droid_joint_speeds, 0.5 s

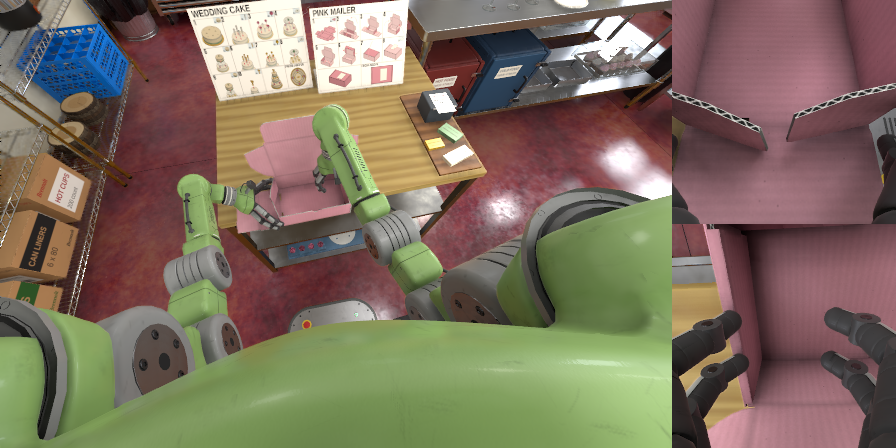R joints -14 1 59 46 49 -134 -28, 539 -90 860, 1 -2 -100, -1 100 -2, 58, tips 19 -37 145, 18 37 147, -18 37 146, -18 -37 145. L joints 14 4 51 24 88 -115 21, 529 117 796, 1 -79 -61, -100 -1 0, 126, tips 18 86 140, 18 -93 134, -18 -89 137, -18 83 141. Torso joints 693. Base. Camera 87 -9 1518, 41 -8 -91, -19 -98 0

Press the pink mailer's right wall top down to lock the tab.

[0.00, 0.01, -0.03, 0.00, -0.02, 0.03, -0.02, 0.53, 0.000, -0.002, 0.001, 0.000, 0.000, 0.000, 0.000, 0.000, 0.000, 0.000, -0.004, 0.003, 0.00, 0.01, 0.00, 0.00, 0.00, 0.00, 0.00, 0.00, 0.000, 0.000, 0.000, 0.000, 0.000, 0.000, 0.000, 0.000, 0.000, 0.000, 0.000, 0.000, -0.002, 0.000, 0.000, 0.000]
